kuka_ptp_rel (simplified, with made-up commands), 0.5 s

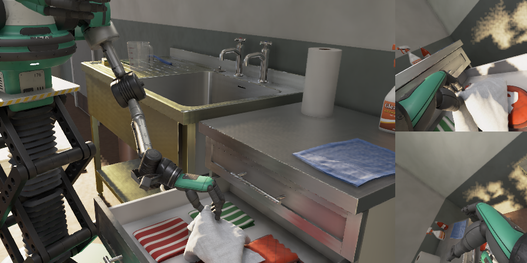R joints 39 53 -14 133 -125 53 -66, 485 -100 674, 32 94 -12, 94 -33 -12, 96, tips 15 -12 123, 21 106 124, 4 106 125, -13 107 122, -28 104 102. L joints 31 9 -50 56 -48 -51 103, 619 130 124, 49 12 -86, -79 -37 -50, 0, tips 19 -41 124, 21 -55 123, 4 -44 115, -10 -41 109, -22 -44 101. Torso joints 296. Camera 1075 -545 651, -57 75 -34, 79 61 1

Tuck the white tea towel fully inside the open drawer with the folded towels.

L: PTP_REL {A1 -7.47, A2 4.41, A3 -2.30, A4 2.96, A5 -3.19, A6 -0.07, A7 6.80}
